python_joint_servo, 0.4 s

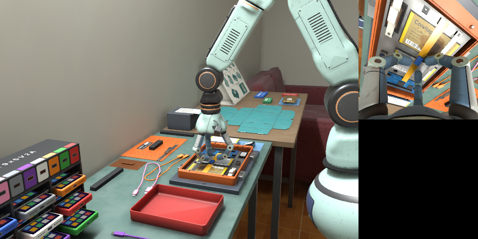R joints -4 11 129 -1 32 6, 332 28 41, -3 0 -100, 100 -2 -3, 30, tips 0 -23 133, 20 12 133, -20 12 132. Torso joints 192. Base. Camera 43 994 445, 37 -89 -26, -93 -37 -3
arm.servo_j([-0.077, 0.187, 2.244, -0.020, 0.553, 0.109])
arm.gripper.move(0.030)
arm.move_thumb(0.000, -0.023, 0.133)
arm.move_index(0.020, 0.012, 0.133)
arm.move_middle(-0.020, 0.012, 0.132)
torso.move(0.192)
base.move(0.000, 0.000, 0.000)

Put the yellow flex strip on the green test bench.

arm.servo_j([-0.078, 0.224, 2.249, -0.022, 0.510, 0.112])
arm.gripper.move(0.031)
